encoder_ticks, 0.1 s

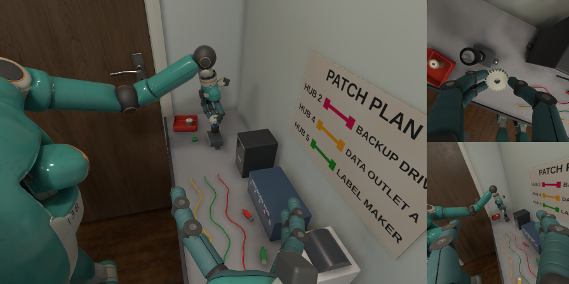R joints 25 46 31 114 -60 79 -112, 404 -260 1165, 32 94 -7, 91 -33 -25, 126, tips 0 -75 146, 12 74 147, -12 74 147. L joints 61 34 -10 78 36 -113 121, 593 293 930, 17 4 -99, 22 -98 -1, 33, tips 0 25 145, 12 -24 147, -12 -25 146. Torso joints 470. Base. Camera 309 -419 1411, 29 73 -62, 93 -36 0
2333,2567,2403,3349,1366,2948,777,126,0,-75,146,12,74,147,-12,74,147,2747,2433,1938,2933,2454,764,3421,33,0,25,145,12,-24,147,-12,-25,146,470,0,0,2048

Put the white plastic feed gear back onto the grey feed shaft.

2334,2569,2404,3349,1367,2948,778,126,0,-75,146,12,74,147,-12,74,147,2833,2502,1878,2793,2551,782,3381,18,0,10,141,12,-12,143,-12,-13,143,469,0,0,2048
